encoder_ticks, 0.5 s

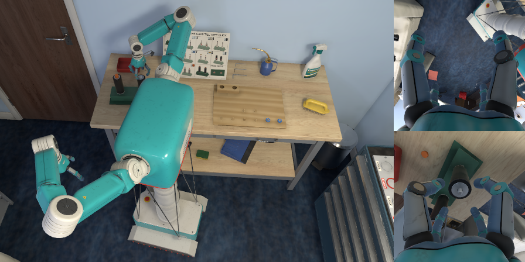R joints 54 116 -73 133 97 -64 -60, 266 -465 214, 0 0 -100, -1 100 0, 67, tips 0 -40 123, 40 0 123, 0 40 123, -40 0 123. L joints 150 90 -129 133 -56 80 -35, 292 307 393, 0 1 -100, 1 -100 -1, 126, tips 0 73 123, 73 0 123, 0 -73 123, -73 0 123. Torso joints 596. Base. Camera -323 746 1552, 11 -55 -83, -97 -23 3
2666,3366,1222,3559,3147,1325,1367,67,0,-40,123,40,0,123,0,40,123,-40,0,123,3750,3075,586,3557,1406,2962,1649,126,0,73,123,73,0,123,0,-73,123,-73,0,123,596,0,0,2048

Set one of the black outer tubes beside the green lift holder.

2648,3349,1211,3557,3118,1346,1383,63,0,-38,122,36,0,123,0,37,122,-36,0,122,3749,3074,586,3556,1406,2961,1649,126,0,73,123,73,0,123,0,-73,123,-73,0,123,596,0,0,2048
